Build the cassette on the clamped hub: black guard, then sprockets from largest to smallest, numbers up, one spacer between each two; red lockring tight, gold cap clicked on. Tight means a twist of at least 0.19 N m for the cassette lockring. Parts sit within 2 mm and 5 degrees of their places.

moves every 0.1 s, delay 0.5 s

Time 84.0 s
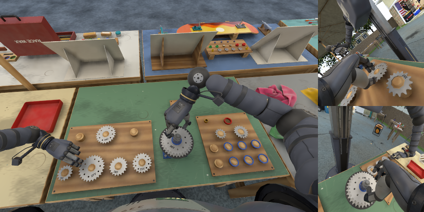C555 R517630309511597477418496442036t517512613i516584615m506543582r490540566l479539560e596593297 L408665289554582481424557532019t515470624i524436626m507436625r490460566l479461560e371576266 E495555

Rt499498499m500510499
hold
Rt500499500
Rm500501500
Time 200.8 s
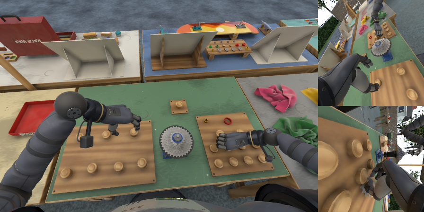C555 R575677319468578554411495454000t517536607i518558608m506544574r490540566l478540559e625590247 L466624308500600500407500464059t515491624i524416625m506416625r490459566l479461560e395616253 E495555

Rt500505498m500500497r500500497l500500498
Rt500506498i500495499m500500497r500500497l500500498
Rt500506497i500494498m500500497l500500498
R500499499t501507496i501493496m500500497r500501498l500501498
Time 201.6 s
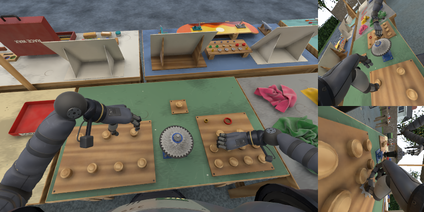C555 R575677319468578554411495454000t517536606i519555608m506544570r490540562l479540556e625590247 L466624308500600500407500464059t515491624i524416625m506416625r490459566l479461560e395616253 E495555

Rt501510494i500490494m500501498r500501498l500501499
hold
Rt502511493i501490493m500500498r500501498l500501499
R500499500
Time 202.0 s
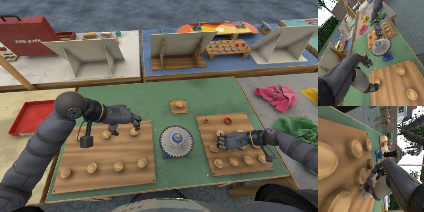C555 R576676319468578554411495454000t518536607i520555609m506544567r490541560l478541554e626590247 L466624308500600500407500464059t515491624i524416625m506416625r490459566l479461560e396616253 E495555

R499494500
R498488501
R499486501497500498500
R500488500494500497500t502510494i502491494m500501500
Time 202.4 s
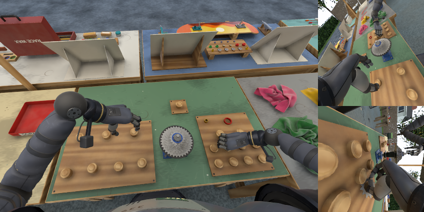C555 R576676319468578554411495454000t517536607i519555609m506545565r490542558l478542552e626590247 L466624308500600500407500464059t515491624i524416625m506416625r490459566l479461560e395616253 E495555

R500490501492500497500t501507497i501494496m500500501
R499493502490500497500t501504498i501496497m500500502r500500502l500499501
R499495502490500496500m500499503r500499503l500499502
R499495502490500496500m500499504r500499503l501499503
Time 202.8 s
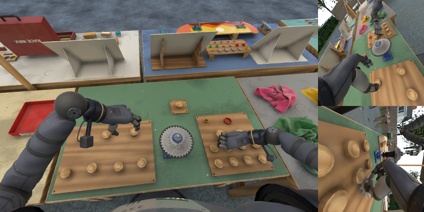C555 R575673319468578553411495454000t517536607i519555609m506544563r490542557l478542552e627586248 L466624308500600500407500464059t515491624i524416625m506416625r490459566l479461560e395616253 E495555

R498495503490500496500
R497496504490500496500
R497497505490500496500
R497498505490500496500
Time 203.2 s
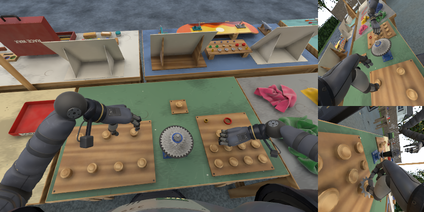C555 R575669319473586542411494455000t518536607i519555609m506544565r490542558l478541552e628584252 L466624308500600500407500464059t515491624i524416625m506416625r490459566l479461560e395616253 E495555

R497499504490500496500m500500501r500500501l500499501
R497499505490500496500
R497499505490500496500
R497499505490500496500
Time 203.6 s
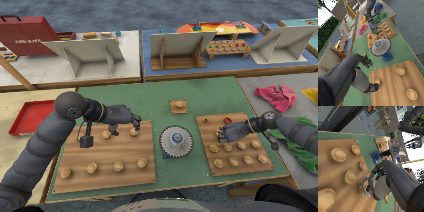C555 R575668320478593529411493456000t518536607i519555608m506543568r490541560l479541555e626585257 L466624308500600500407500464059t515491624i524416625m506416625r490459566l479461560e395616253 E495555

R497500505490500496500
R497501505490500496500
R496504505492500496500
R496506505494500497500
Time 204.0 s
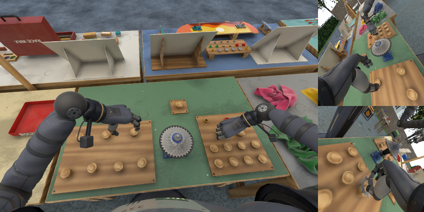C555 R574667322484598514410492457000t518536607i519555608m506543569r490541561l479540555e623589263 L466624308500600500407500464059t515491624i524416625m506416625r490459566l479461560e395616253 E495555

R498508503
R499509501
R500506500
hold
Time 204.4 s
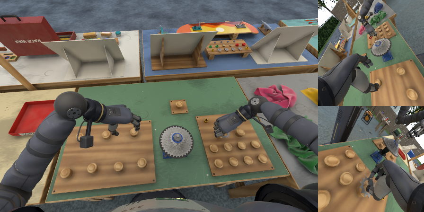C555 R572668324491600498409491459000t518536607i519555608m506543569r490541561l479540556e618592270 L466624308500600500407500464059t515491624i524416625m506416625r490459566l479461560e395616253 E495555

hold
hold
R499501501502500502500
R499502501504500503500
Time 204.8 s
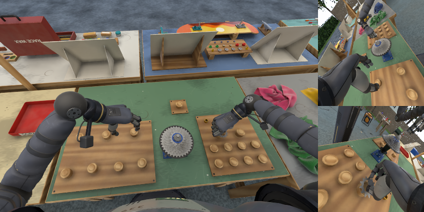C555 R572671324492600495409491459000t518536607i519555608m506543569r490541561l479540556e616595272 L466624308500600500407500464059t515491624i524416625m506416625r490459566l479461560e395616253 E495555

R500503501504500502500
R500503501502500501500
R500503500
R500502499t500503498i500497498
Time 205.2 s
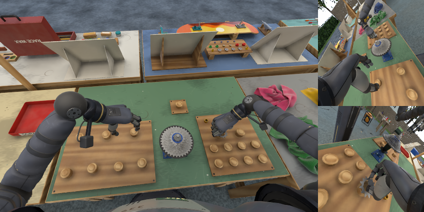C555 R572672325491600496409490459000t518536607i519555608m506543569r490541561l479540556e616595272 L466624308500600500407500464059t515491624i524416625m506416625r490459566l479461560e396616253 E495555

Rt500501499i500499499
R500500500t500499500i500501500
Rt500498500i500502500
Rt500496500i500504500
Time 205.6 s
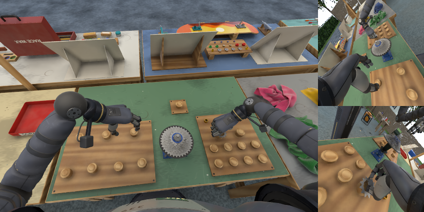C555 R571673325489599499410490458000t518536607i519555608m506543569r490541561l479540556e616595271 L466624308500600500407500464059t515491624i524416625m506416625r490459566l479461560e395616253 E495555

Rt500495501i500505500
Rt500497500i500503500
hold
Ri499502500m500500501r500500501l500500501
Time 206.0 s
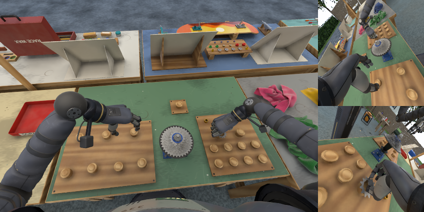C555 R572673325489599499410490458000t518535607i519556608m506543569r490541561l479540556e616595271 L466624308500600500407500464059t515491624i524416625m506416625r490459566l479461560e395616253 E495555

Rt500502500m500500503r500500502l500500502
R500499500m500500504
R500495500m500500502r500500502l500500502
R500489500m500500502l500500502
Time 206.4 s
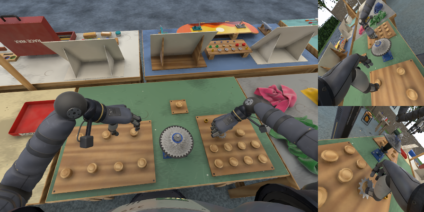C555 R572673325489599499410490458006t518531607i519560608m506543569r490541561l479540556e616595271 L466624308500600500407500464059t515491624i524416625m506416625r490459566l479461560e395616253 E495555

R500485500r500500502e507490500
R500483499
R500486500r500499501
R500490500
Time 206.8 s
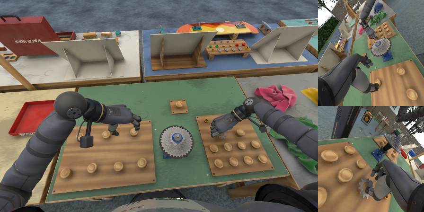C555 R571672325489599499410490458005t518533607i518562608m506543573r490541564l478539558e616595271 L466624308500600500407500464059t515491624i524416625m506416625r490459566l479461560e395616253 E495555

hold
hold
R500500500
hold
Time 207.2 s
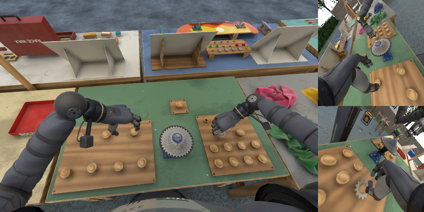C555 R572666325489599499410490458005t518533607i518562608m506543574r490541565l478539559e619591271 L466624308500600500407500464059t515491624i524416625m506416625r490459566l479461560e395616253 E495555

hold
Rt500497504i500503505m499500505
Rt500486514i498517515m499505523
Rt499470517i502532516m498527543
Rt499462511i505535508m499552543
Rt499472503i505524501m500551525
Rt498485498i504510498m503535506
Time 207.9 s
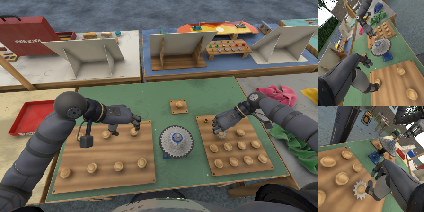C555 R571665325489599499410490458005t518533607i518562609m506543574r490540566l478539559e619591270 L466624308500600500407500464059t515491624i524416625m506416625r490459566l479461560e395616253 E495555

Ri503503499m502516499
Rm501507499
Ri501504499m500503500
hold
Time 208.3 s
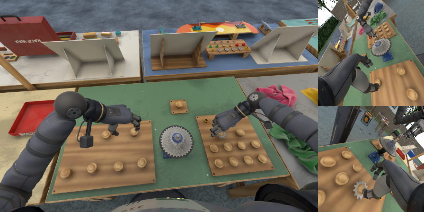C555 R571665325489599499410490458079t517497625i520599625m504581624r490540566l478539559e619591270 L466624308500600500407500464059t515491624i524416625m506416625r490459566l479461560e395616253 E495555

hold
R502497501499502498500t500511501i500494500m500493500
R504495502499503496500t500517501i500488500m500488500
R506494502500504495500t500515501i500488500m500488500
